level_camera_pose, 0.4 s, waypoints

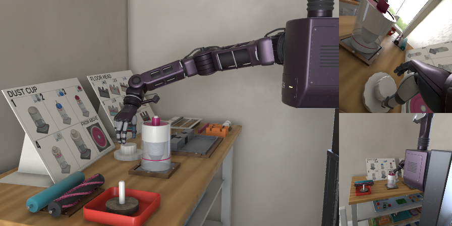R -143 314 1247, 0 100 0, -41 0 -91, 68, tips 13 -1 105, 20 79 106, 5 79 105, -8 34 55, -18 33 50. Base. Camera 381, 0 18 98, 100 0 0
R464578562500600500459500409068t500500500i500500500m500500500r500500500l500500500 B500500500

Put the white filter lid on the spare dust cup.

R464586562500600500459500409056t500505500i500494500m500492500r500500499
